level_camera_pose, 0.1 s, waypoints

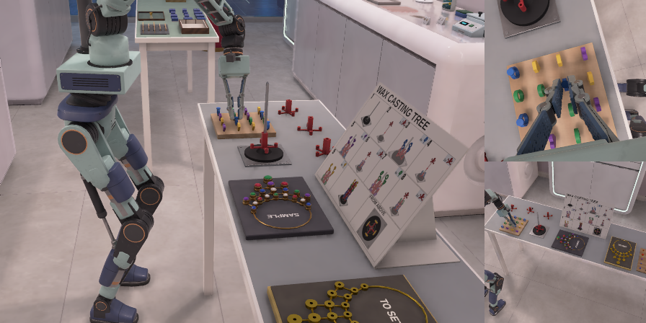R -2 603 1616, 7 90 -43, -98 0 -17, 13. Base. Camera 658, 1 43 90, 100 -3 0
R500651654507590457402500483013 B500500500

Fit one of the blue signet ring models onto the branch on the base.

R500646654508590457402500482011
